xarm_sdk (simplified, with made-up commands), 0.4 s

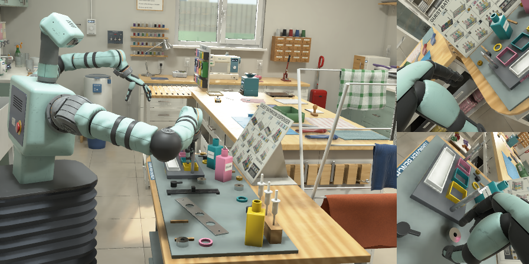R 497 -195 127, 0 1 -100, 65 76 1, 22, tips 13 15 104, 13 63 106, 5 37 62. L 500 262 274, 0 0 -100, -94 35 0, 81, tips 13 10 103, 18 -89 104, 3 -90 105. Base. Camera -366 -1582 631, 53 82 -24, 84 -53 5
right.set_servo_cartesian([496.6, -195.3, 126.9, 179.7, -0.3, 139.7])
right.set_gripper_position(235)
right.move_thumb(12.7, 15.0, 104.3)
right.move_index(12.5, 63.2, 105.6)
right.move_middle(5.2, 36.5, 62.1)
left.set_servo_cartesian([500.0, 262.0, 274.4, -179.7, -0.1, -110.2])
left.set_gripper_position(850)
left.move_thumb(12.7, 10.3, 103.3)
left.move_index(17.8, -89.0, 104.3)
left.move_middle(3.4, -89.5, 105.3)
base.move(0.0, 0.0, 0.0)

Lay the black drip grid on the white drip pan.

right.set_servo_cartesian([484.3, -244.4, 80.4, 179.8, 0.0, 154.8])
right.set_gripper_position(238)
right.move_thumb(12.5, 15.3, 104.3)
right.move_index(12.5, 63.4, 105.6)
right.move_middle(5.1, 36.6, 62.2)
left.set_servo_cartesian([500.1, 262.3, 274.3, -179.7, -0.1, -110.2])
